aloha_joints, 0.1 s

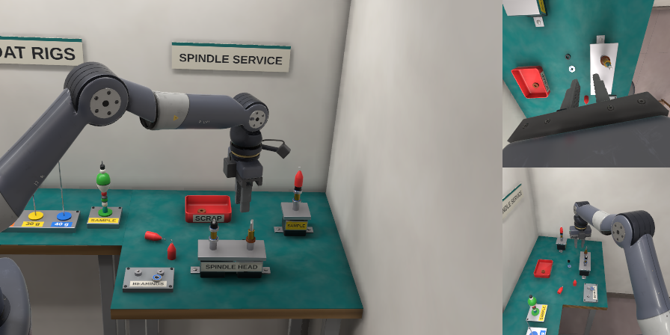R joints -10 55 46 0 79 12, 657 104 160, 0 0 -100, -4 -100 0, 27. Torso joints 490. Base. Camera 186 -1042 921, 34 81 -48, 93 -36 6
[-0.170, 0.962, 0.800, 0.003, 1.383, 0.214, 0.25, 0.490, 0.000, 0.000, 0.000]

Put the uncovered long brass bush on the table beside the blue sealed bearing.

[-0.105, 0.961, 0.790, 0.001, 1.397, 0.149, 0.25, 0.490, 0.000, 0.000, 0.000]
